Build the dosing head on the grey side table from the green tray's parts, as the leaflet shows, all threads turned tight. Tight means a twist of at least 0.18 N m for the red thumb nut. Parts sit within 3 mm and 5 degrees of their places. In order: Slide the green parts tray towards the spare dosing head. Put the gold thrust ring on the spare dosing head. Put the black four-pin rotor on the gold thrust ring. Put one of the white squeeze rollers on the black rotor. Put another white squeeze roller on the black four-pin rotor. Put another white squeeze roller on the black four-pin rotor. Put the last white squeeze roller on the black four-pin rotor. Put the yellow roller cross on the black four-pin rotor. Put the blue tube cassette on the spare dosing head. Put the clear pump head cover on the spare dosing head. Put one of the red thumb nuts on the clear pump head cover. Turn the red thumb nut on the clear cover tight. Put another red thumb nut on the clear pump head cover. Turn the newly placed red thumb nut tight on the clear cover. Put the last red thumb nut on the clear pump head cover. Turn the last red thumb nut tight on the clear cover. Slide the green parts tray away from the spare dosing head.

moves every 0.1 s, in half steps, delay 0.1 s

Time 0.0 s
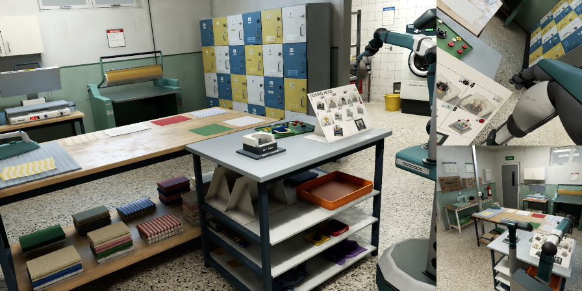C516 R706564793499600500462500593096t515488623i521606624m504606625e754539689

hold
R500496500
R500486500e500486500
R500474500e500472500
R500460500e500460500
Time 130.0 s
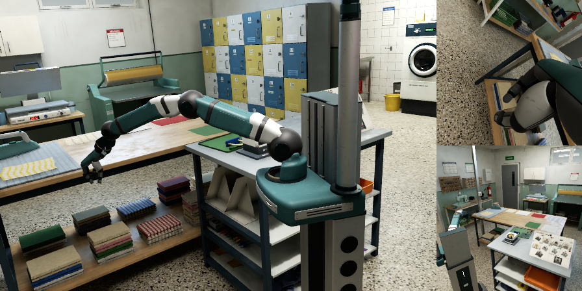C516 R368625586502599510401500515009t515530624i516564626m506543574e475550559

B429494577
B431494574
R500500502 B433495570
B436495568
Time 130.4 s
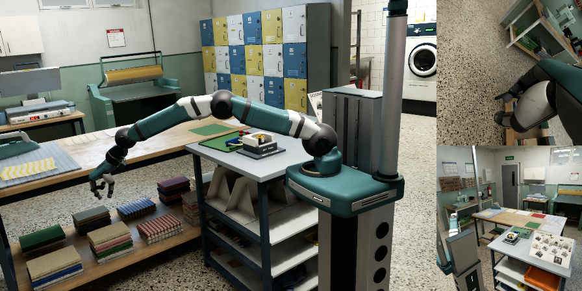C516 R390625548499599510400500491009t515530624i516564626m506543574e501550547

B439496564
B442496561
B444497557
R500500502 B448497554
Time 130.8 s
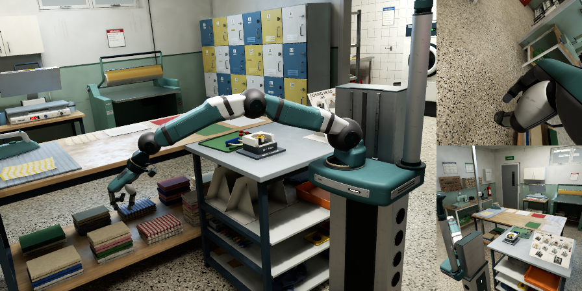C516 R416625521497599510404500471009t515530624i516564626m506543574e525550542

B451498550
B455498546
B459498541
B463499538
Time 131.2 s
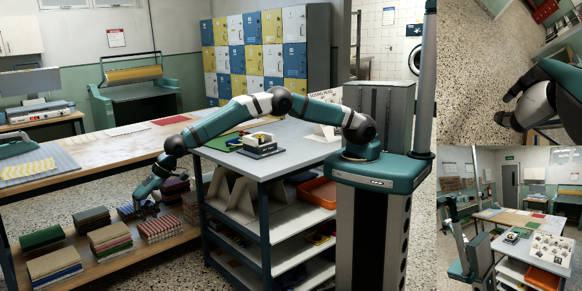C516 R440625504496599509410500456009t515530624i516564626m506543574e545550542

B467499532
B472499528
R498500500 B476499524
B480500519
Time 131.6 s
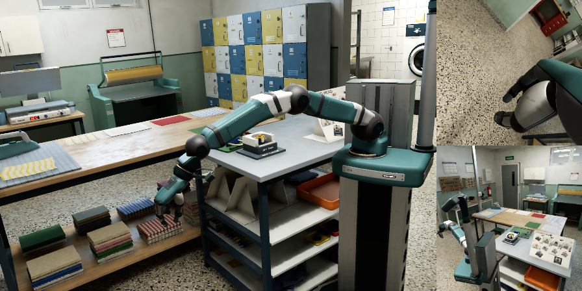C516 R457625495495599509415500447009t515530624i516564626m506543574e559550543

B484500514
R498500502 B489500510
B494500508
R500500500
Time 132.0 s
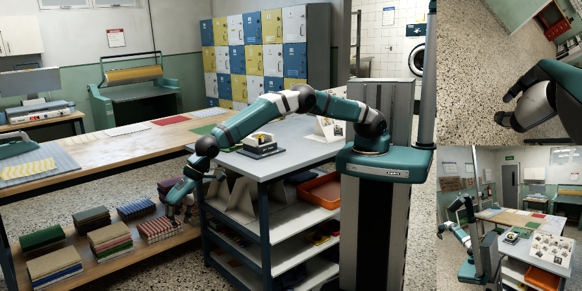C516 R464625493494599509417500444009t515530624i516564626m506543574e565550546

hold
R500500500
hold
hold
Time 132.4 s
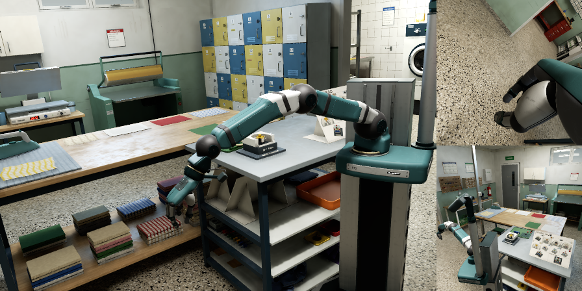C516 R464625493495599509417500444009t515530624i516564626m506543574e565550546

hold
hold
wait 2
B500500499
B501500495
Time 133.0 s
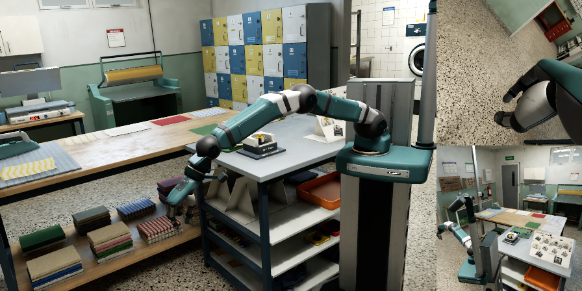C516 R464625492495599509417500444009t515530624i516564626m506543574e565550545

B501500488
B502500480
B503500473
R498500502 B504500466
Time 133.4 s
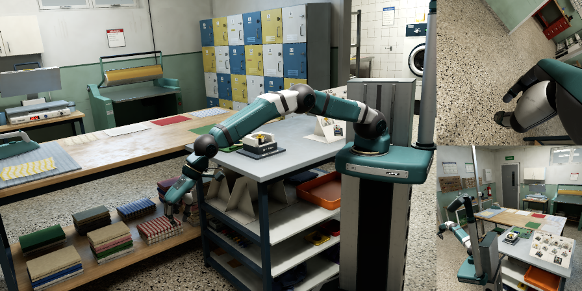C516 R461625497495599509416500446009t515530624i516564626m506543574e564550547

B505500460
R500500502 B506500453
B506500446
R500500502 B507500440
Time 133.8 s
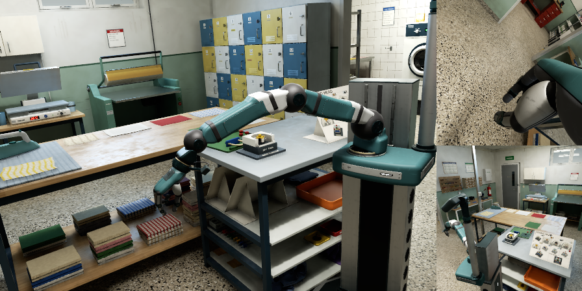C516 R450625517496599509410500456009t515530624i516564626m506543574e558550555

B507500435
B508499430
B508499426
B509499422
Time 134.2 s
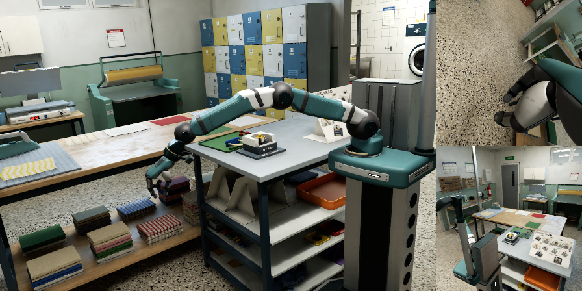C516 R438625552498599510404500473009t515530624i516564626m506543574e551550569

R498500502 B509499419
B510499416
B510499414
B510499413
